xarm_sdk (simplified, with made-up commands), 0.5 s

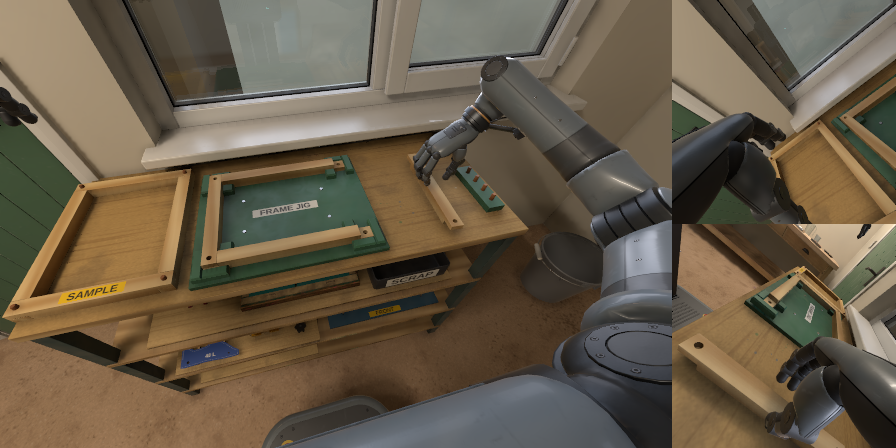R 567 -389 55, 0 0 -100, 2 100 0, 39, tips 17 19 124, 26 74 125, 6 75 125, -15 74 121. L 511 327 305, 0 0 -100, -100 0 0, 96, tips 17 13 122, 29 -106 123, 6 -107 125, -18 -107 121. Base. Head -14 50. Camera 125 -18 488, 62 -15 -77, -24 -97 0
right.set_servo_cartesian([567.0, -388.8, 54.8, -179.9, 0.0, 179.0])
right.set_gripper_position(342)
right.move_thumb(17.0, 19.1, 123.6)
right.move_index(26.0, 74.0, 124.8)
right.move_middle(5.6, 74.6, 124.7)
right.move_ring(-15.0, 73.8, 121.0)
left.set_servo_cartesian([511.0, 326.7, 305.4, 180.0, -0.1, -90.0])
left.set_gripper_position(850)
left.move_thumb(16.9, 12.7, 121.9)
left.move_index(29.1, -106.0, 123.5)
left.move_middle(5.6, -106.9, 124.6)
left.move_ring(-18.0, -107.0, 121.0)
base.move(0.0, 0.0, 0.0)
head.move(-13.9, 50.1)

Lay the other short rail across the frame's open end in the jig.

right.set_servo_cartesian([568.2, -388.8, 29.0, -180.0, 0.0, 179.0])
right.set_gripper_position(286)
right.move_thumb(17.0, 23.1, 123.6)
right.move_index(26.0, 70.0, 124.8)
right.move_middle(5.6, 70.6, 124.8)
right.move_ring(-15.0, 69.8, 121.0)
left.set_servo_cartesian([511.2, 326.7, 305.3, 180.0, 0.0, -90.0])
